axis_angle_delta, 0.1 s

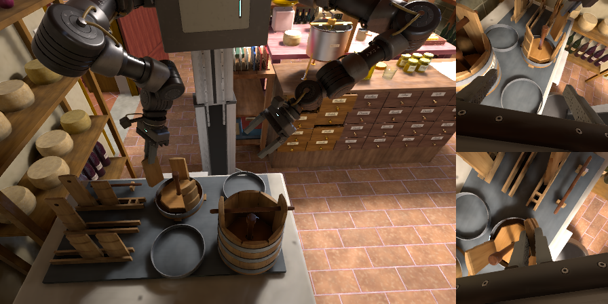R 375 -266 197, 23 -30 -93, -80 -60 0, 11. L 416 74 256, 11 -76 -64, -99 -14 0, 110. Base. Camera 973 -92 774, -71 10 -70, 16 99 -1

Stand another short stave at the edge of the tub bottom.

right position: -2.3 1.8 -0.6; rotation: -0.19 0.26 0.95 1.6; gripper: 0.0
left position: 0.0 0.0 -0.1
base: 0.0 0.0 0.0
